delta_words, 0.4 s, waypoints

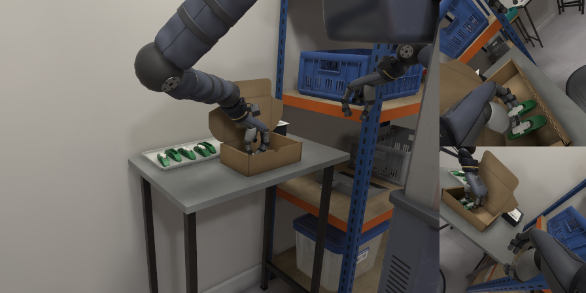R 403 233 973, -5 100 7, -64 -9 76, 28, tips 15 25 124, 24 68 125, 6 68 125, -10 40 66, -21 39 59. L 110 361 976, -2 100 2, -82 0 -57, 17, tips 15 -30 124, 24 -62 125, 6 -61 125, -10 -43 56, -22 -42 51. Base. Camera 395, 0 33 95, 100 0 0

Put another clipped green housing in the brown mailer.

R right 0 close 1t500500500i500500500m500499500r500500499l500500501 L left 8 down 1 near 5 tipaway 0 close 15t501489497i499504498m500505498r500501500l501500500 B500500500
